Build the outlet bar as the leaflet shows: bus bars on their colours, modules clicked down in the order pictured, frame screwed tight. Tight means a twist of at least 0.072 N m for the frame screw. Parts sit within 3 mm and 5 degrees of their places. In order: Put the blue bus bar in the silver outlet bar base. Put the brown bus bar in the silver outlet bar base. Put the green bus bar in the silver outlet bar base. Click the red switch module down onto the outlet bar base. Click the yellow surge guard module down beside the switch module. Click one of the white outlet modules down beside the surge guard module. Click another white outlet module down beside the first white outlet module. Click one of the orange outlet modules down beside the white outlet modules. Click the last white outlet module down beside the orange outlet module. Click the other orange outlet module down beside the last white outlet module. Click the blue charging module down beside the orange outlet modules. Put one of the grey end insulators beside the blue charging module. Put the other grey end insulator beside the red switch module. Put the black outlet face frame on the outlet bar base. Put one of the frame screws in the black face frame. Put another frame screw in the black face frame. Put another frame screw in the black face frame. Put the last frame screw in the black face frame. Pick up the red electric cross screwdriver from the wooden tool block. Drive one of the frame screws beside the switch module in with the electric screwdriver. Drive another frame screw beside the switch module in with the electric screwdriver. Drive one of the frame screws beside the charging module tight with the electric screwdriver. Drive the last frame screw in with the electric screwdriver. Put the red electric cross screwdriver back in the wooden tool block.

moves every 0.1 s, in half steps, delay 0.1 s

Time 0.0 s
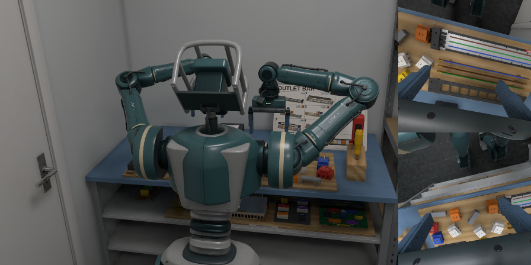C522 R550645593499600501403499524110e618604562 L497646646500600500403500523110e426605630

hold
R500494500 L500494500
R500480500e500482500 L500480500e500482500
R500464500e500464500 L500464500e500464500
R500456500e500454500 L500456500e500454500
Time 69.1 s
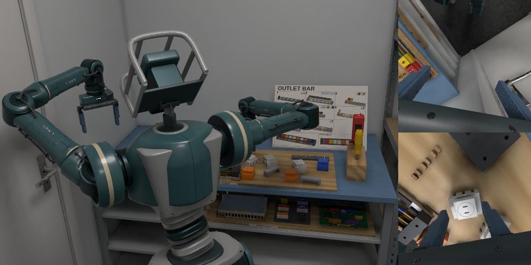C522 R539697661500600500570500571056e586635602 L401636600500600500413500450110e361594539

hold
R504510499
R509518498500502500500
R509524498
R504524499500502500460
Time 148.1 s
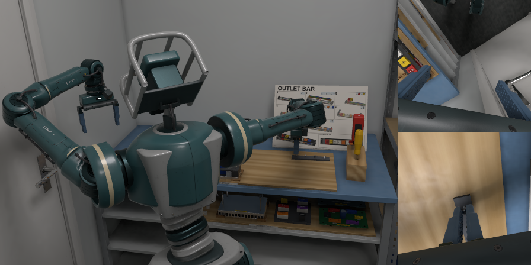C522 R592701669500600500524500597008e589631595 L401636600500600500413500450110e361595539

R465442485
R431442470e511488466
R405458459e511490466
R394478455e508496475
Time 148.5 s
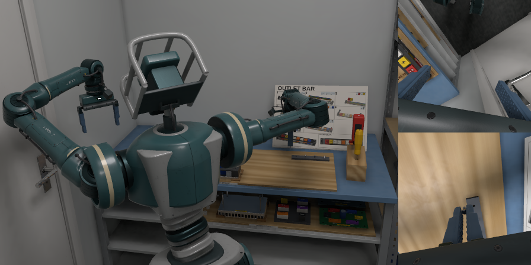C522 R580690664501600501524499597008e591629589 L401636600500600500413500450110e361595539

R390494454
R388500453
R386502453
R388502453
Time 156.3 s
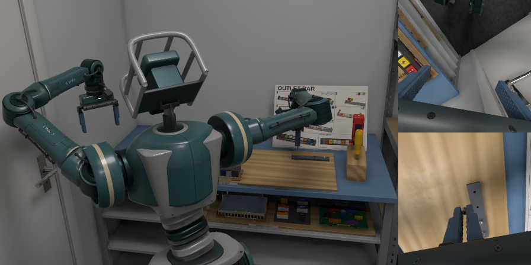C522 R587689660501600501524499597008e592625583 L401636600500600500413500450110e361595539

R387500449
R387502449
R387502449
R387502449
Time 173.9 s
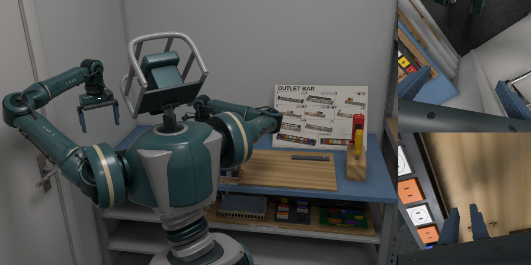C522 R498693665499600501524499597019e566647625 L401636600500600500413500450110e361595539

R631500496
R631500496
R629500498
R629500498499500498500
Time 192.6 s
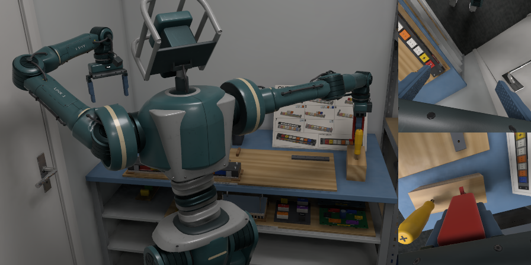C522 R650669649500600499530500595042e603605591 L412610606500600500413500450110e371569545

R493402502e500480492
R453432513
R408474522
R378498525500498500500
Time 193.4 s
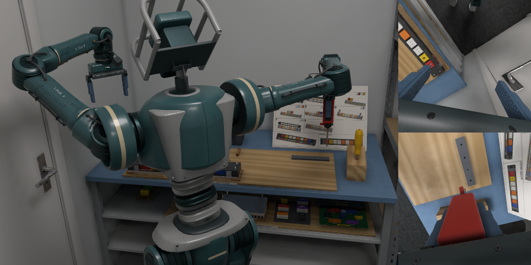C522 R614655656501600500529499596042e604599581 L411610606500600500413500450110e371569545

R365500511
R365500511
R367500512e496512534
R367500512e495522542
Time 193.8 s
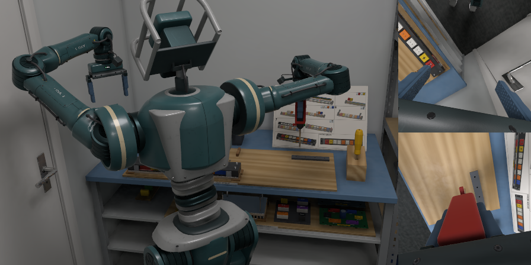C522 R586655658500600500528500596042e603599585 L411610606500600500413500450110e371569545

R367500514500498502500
R369500512
R369502510500498500500
R369500512
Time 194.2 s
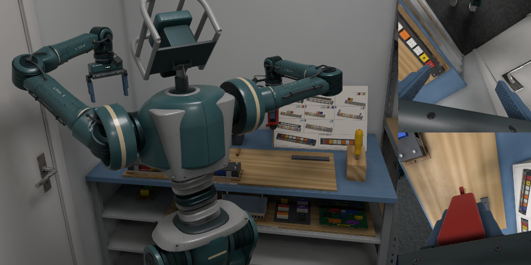C522 R559656661500600500527500596042e600604598 L411610606500600500413500450110e371569545

R369498512
R369498512
R369500510500498500500
R371500511
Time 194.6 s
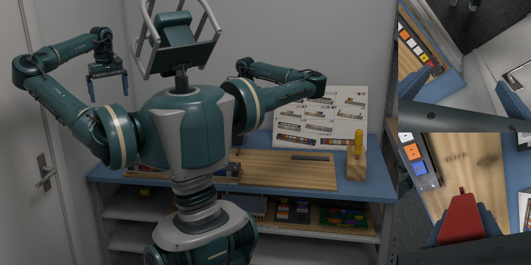C522 R531656664501600500527500596042e590613618 L411610606500600500413500450110e371569545

R371498513
R371498513501498502500
R369498512e401522572
R369500512e395510564
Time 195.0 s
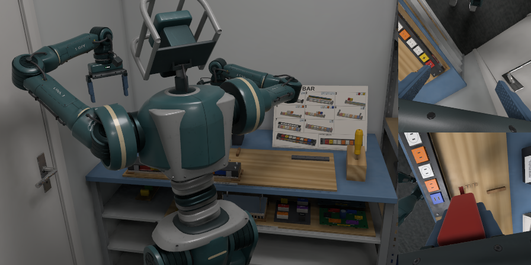C522 R504656666500600500526500597042e570620635 L411610606500600500413500450110e371569545

R369498512e389498556
R371498513500498500500e385488547
R371498513e387474537
R371498513
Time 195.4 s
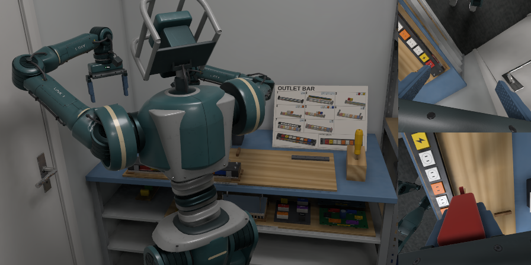C522 R476656669501600499525500597042e546618646 L411610606500600500413500450110e371569545

R371498513
R371498513501498502500
R373498513
R385500512
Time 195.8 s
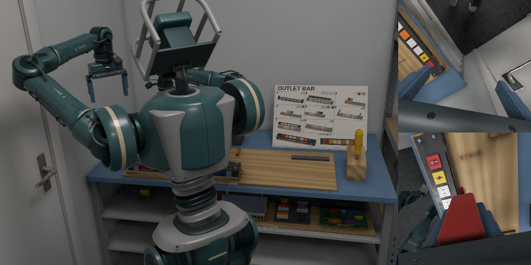C522 R449656671501600500524500597042e519616647 L411610606500600500413500450110e371569545

R398498511
R417498512
R434498510
R461498507
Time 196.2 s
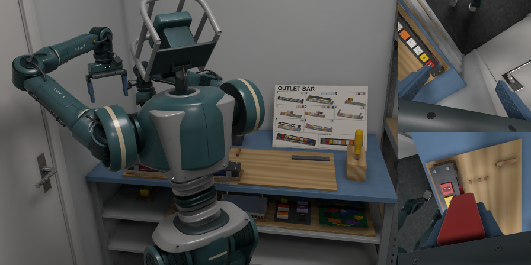C522 R430656673501600500524500597042e498613642 L411610606500600500413500450110e371569545

hold
hold
hold
hold
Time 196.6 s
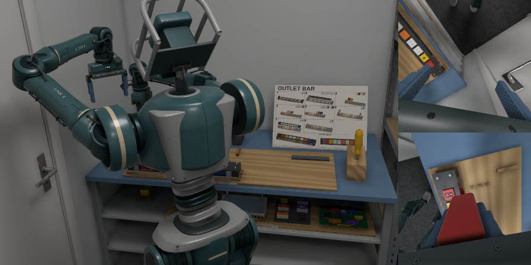C522 R429656673500600500524500597042e496612641 L411610606500600500413500450110e371569545

B500505500
B501512500
B502521500
R495498497 B503526500
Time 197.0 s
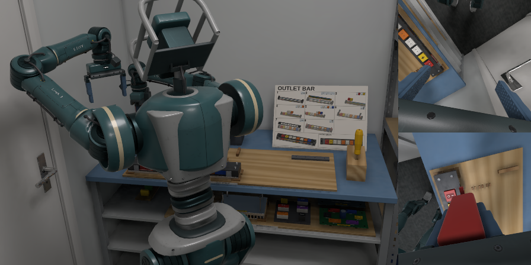C522 R425656672500600500524500597042e492612639 L408610604499600500413499450110e367569543

B503528500
B502524500
B502517500
B501508500
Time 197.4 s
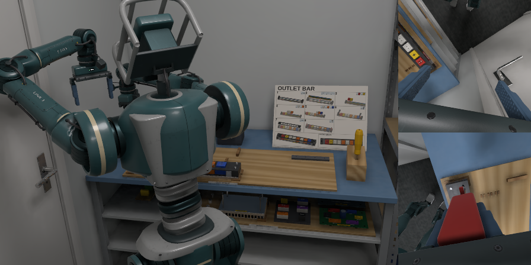C522 R415656667500600500524500597042e483612635 L397610600500600500413500450110e358569539

hold
hold
hold
hold
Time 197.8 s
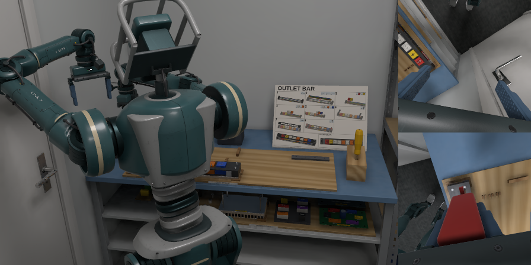C522 R415656667500600500524500597042e483612635 L398610600500600500413500450110e358569539

hold
R500504500
R502520500
R502528500
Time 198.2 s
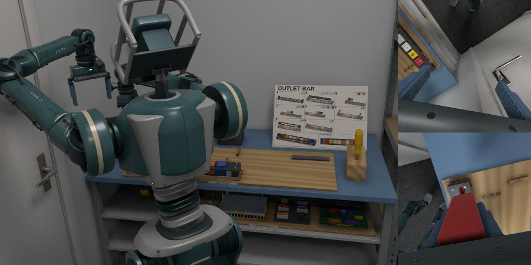C522 R415658667500600500524500597042e483613635 L398610600500600500413500450110e357569539

R500524500
R498514500
R500512498
R500514498
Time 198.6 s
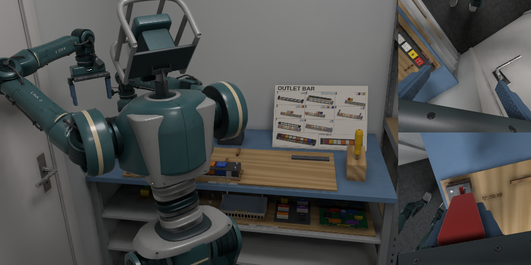C522 R415662667501600500524500597042e483615635 L398610600500600500413500450110e357569539

R500516500500502502500
R500520500
hold
R498522500
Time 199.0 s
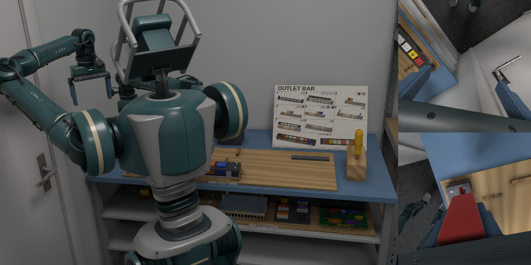C522 R415662667500600501525499597042e483615635 L398610600500600500413500450110e357569539

R498524501
R498524501498502501500
hold
hold
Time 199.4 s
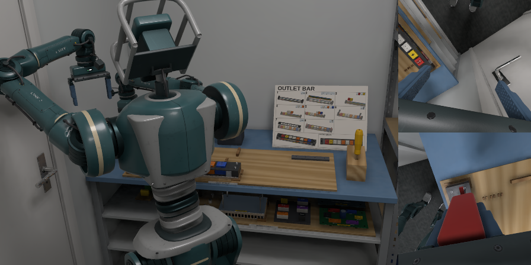C522 R415662667500600500526500597042e483615635 L398610599500600500413500450110e357569539

hold
R498524500
hold
hold
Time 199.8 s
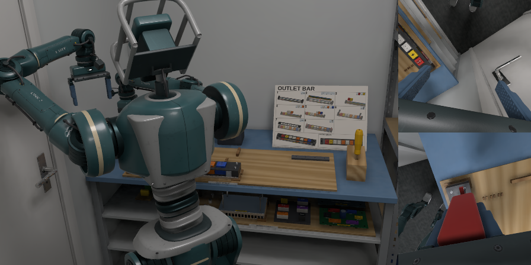C522 R415662667500600501526499597042e483615635 L398610599500600500413500450110e357569539

R500524500498502501500
hold
hold
R498524501
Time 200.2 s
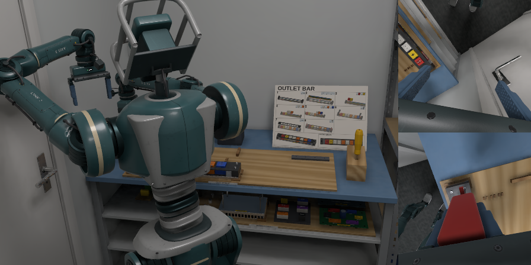C522 R415662667500600501527499596042e483616635 L398610600500600500413500450110e357569539

hold
R498524500
R498524500500502502500
R500524500
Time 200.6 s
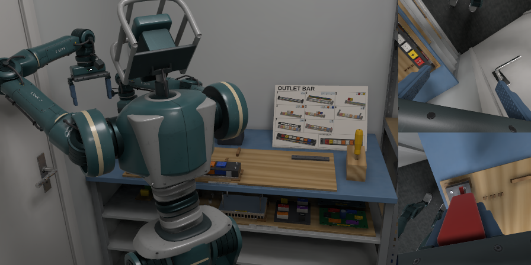C522 R415662667501600501527499596042e483616635 L398610600500600500413500450110e357569539

hold
hold
R498524501
R498524501498502501500
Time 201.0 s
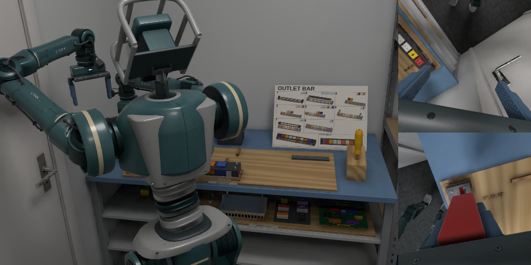C522 R415663667500600501528499596042e483616635 L398610600500600500413500450110e357569539

hold
R500526500
R499500504500500500500
hold
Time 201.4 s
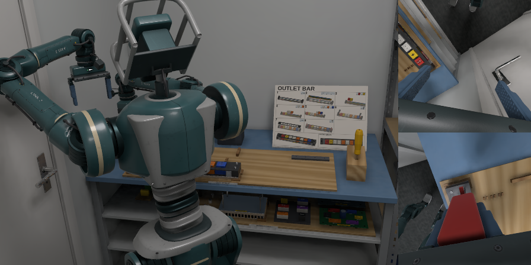C522 R415663667501600501526499597042e483616635 L398610600500600500413500450110e357569539

hold
hold
hold
hold
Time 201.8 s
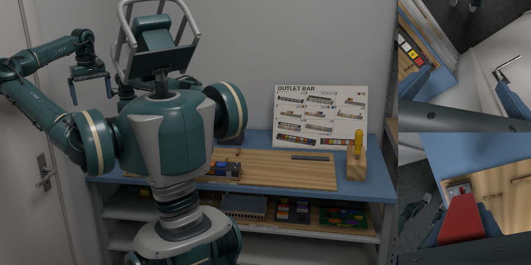C522 R415663667501600500526500596042e482615635 L398610600500600500413500450110e357569539

hold
R500500500502494500500
R500500500502488500500
R500492500
R500482502
